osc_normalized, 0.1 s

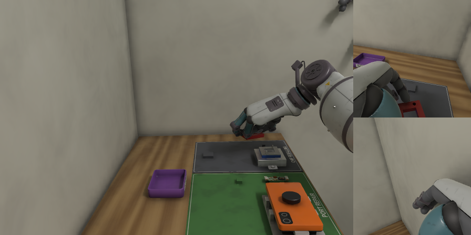R 679 -157 399, 25 73 -63, 96 -10 26, 119, tips 21 -14 152, 30 130 154, 6 130 155. L 890 119 63, 52 -30 -80, -49 -87 1, 29, tips 24 -24 135, 25 -92 136, 9 -55 83. Camera 402 949 397, 66 -70 -28, -74 -67 -6

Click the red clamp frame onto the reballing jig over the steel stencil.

[0.000, 0.000, 0.000, 0.000, 0.000, 0.000, -1.00, 0.000, 0.000, 0.000, 0.000, 0.000, 0.000, 0.000, 0.000, 0.000, -0.026, 0.005, 0.004, -0.018, 0.003, 0.126, 0.76, 0.000, -0.006, -0.006, 0.000, 0.000, 0.000, 0.000, 0.000, 0.000]
